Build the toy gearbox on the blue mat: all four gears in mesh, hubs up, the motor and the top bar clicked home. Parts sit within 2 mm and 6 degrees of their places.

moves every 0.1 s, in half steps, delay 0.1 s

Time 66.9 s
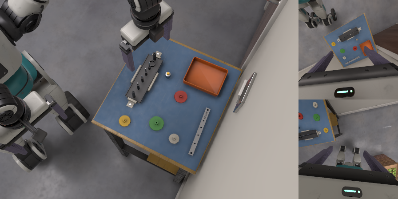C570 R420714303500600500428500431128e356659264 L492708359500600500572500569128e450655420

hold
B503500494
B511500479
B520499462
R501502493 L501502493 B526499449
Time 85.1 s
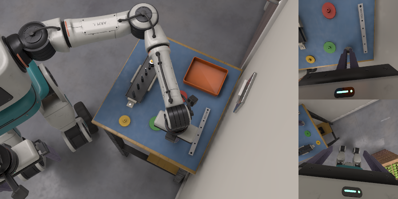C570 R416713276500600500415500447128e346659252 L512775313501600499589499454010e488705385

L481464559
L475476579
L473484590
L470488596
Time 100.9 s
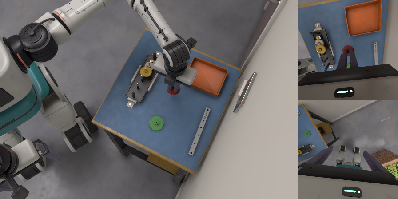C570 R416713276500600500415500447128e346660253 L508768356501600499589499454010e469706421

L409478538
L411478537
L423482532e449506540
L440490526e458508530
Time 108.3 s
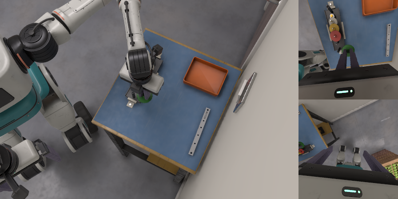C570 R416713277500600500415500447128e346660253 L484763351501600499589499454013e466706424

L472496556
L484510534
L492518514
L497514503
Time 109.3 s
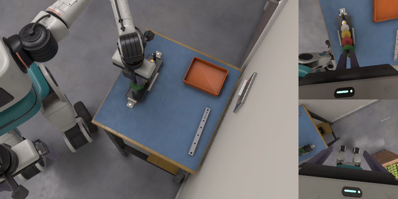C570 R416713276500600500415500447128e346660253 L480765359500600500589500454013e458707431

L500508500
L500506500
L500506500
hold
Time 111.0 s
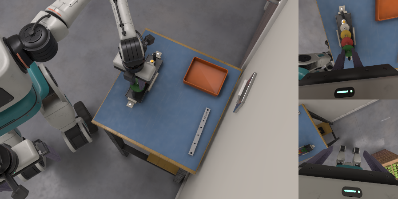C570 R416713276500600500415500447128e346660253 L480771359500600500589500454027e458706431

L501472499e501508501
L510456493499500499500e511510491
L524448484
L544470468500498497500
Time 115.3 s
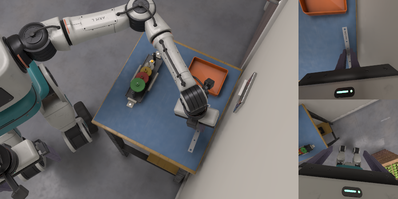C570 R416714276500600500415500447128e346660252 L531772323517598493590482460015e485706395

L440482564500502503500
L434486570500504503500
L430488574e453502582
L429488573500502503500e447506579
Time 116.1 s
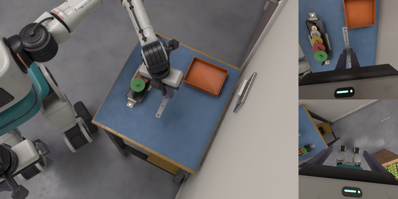C570 R416713276500600500415500447128e346660253 L504766351517598491588481457015e461706428

L431488570e415508558
L438490566e418508546
L449492554500502503500e426512538
L463502536
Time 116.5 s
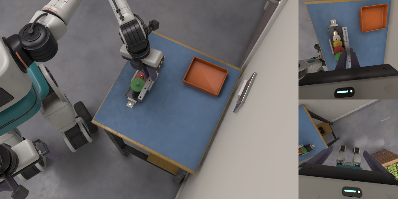C570 R416714276500600500415500447128e346660252 L489763367516598491587481455015e443708439

L479514519
L492516509
hold
hold
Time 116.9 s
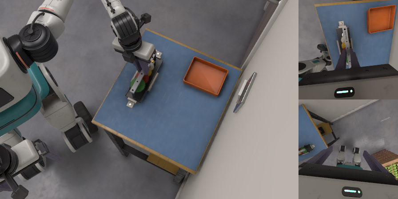C570 R416713276500600500415500447128e346660253 L486765370516598491587482455015e439709441

hold
L500502500
L499506499
L499508499
L500508500
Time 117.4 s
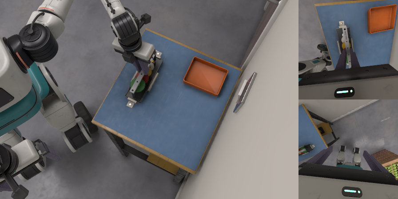C570 R416713276500600500415500447128e346660253 L486766370515598491587482455015e439709441

L500508500
L500506500
L500504500
hold
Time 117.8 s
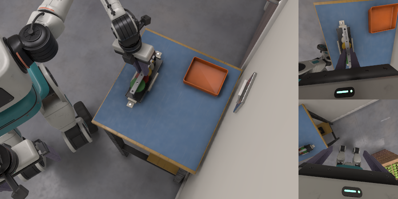C570 R416713276500600500415500447128e346660253 L486767370516598491587482455015e439708441

hold
hold
L500508500
L500516500
L500522500
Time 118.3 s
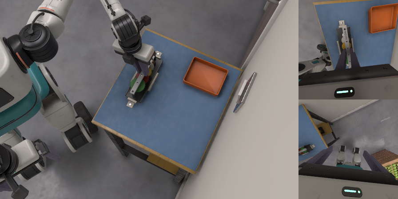C570 R416713276500600500415500447128e346660253 L486768370516598491587482455015e439708441

L500528500
L500528500
hold
L500520500
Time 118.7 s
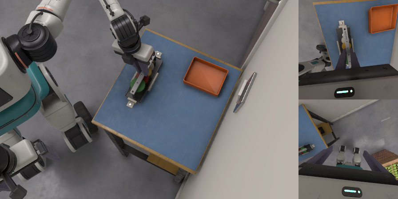C570 R416713276500600500415500447128e346660253 L486768370517598491587481455015e438708441

L500510500
L500502500e504504498
L500496500e504506498
Re500498500
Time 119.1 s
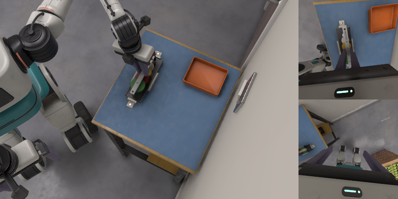C570 R416714276500600500415500447128e346661253 L486768370516598491587482455015e439709441

Le501500499
hold
hold
hold
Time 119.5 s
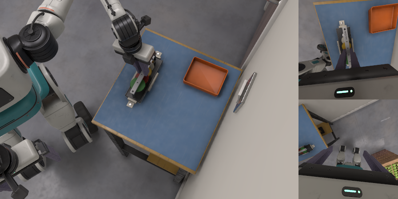C570 R416713276500600500415500447128e346660253 L486768370515598491587482455015e439709441

L500506500
L500514500
L500520500
L500528500
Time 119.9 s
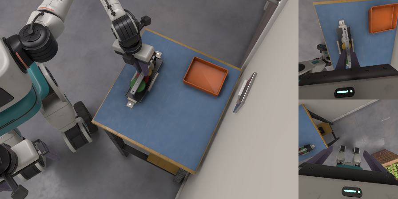C570 R416713276500600500415500447128e346660253 L486768370516598491587482455015e439708441

L500530500
hold
L500520500
L499510501
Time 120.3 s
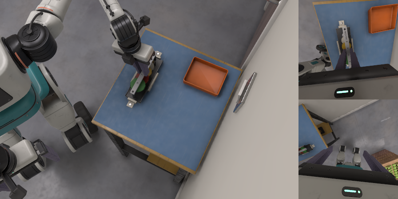C570 R416714276500600500415500447128e346660253 L486768370517598491587481455015e438708441

L500502500
L500496500
L500494500
hold
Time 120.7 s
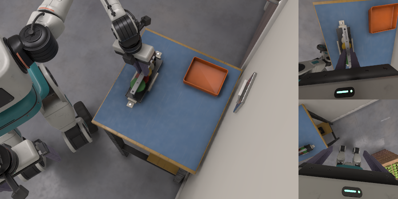C570 R416713276500600500415500447128e346660253 L486768370515598491587482455015e439708441

hold
hold
L500502500
L500504500500502500513
L500504500
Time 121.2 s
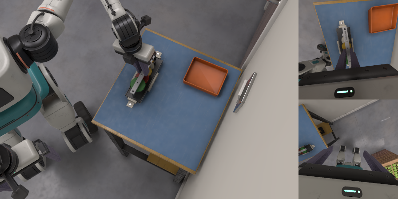C570 R416713276500600500415500447128e346660253 L486768370515598491587482454015e439708441

L500502500500500500500e500508500
hold
hold
hold
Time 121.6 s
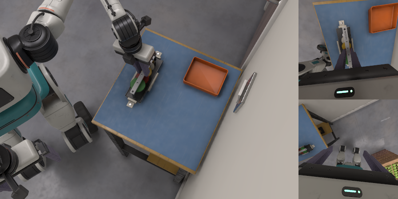C570 R416713276500600500415500447128e346660253 L486768370515598491587482454028e439709441

L500498500
L500490500
L499478501
L499458501
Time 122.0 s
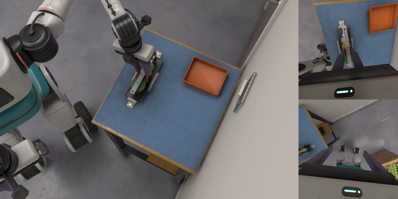C570 R416713276500600500415500447128e346660253 L486766370515598491587482454028e439709441

L500442503
L501438520e497502500
L500444538e482506505
L500456558e461508512
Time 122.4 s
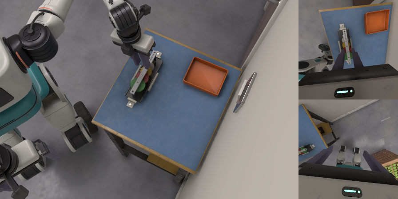C570 R416713276500600500415500447128e346660252 L486753374516598491587482454028e437709441

L501468572e447510516
L499476574e447512513
L499480568e456508508
L500486550e469506507
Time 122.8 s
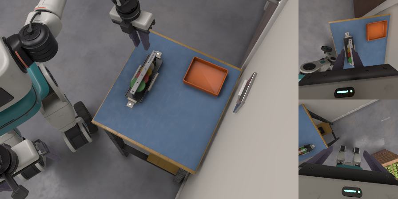C570 R416713276500600500415500447128e346660252 L486747389515598491587482454028e426711444

L501492531e483504503
L500496514
hold
hold
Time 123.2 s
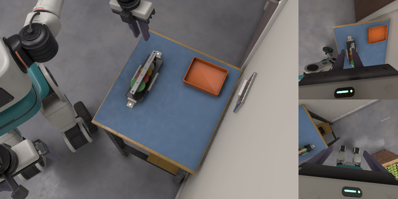C570 R416713276500600500415500447128e346660253 L486746393515598491587482454028e424712444

hold
hold
hold
hold
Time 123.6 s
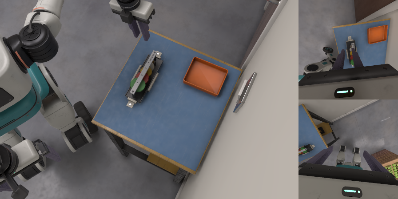C570 R416713276500600500415500447128e346660253 L486746393515598491587482454028e424712444

hold
hold
hold
hold
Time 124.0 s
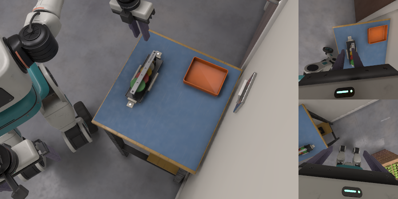C570 R416713276500600500415500447128e346660253 L486746393515598491587482454028e424712444

done
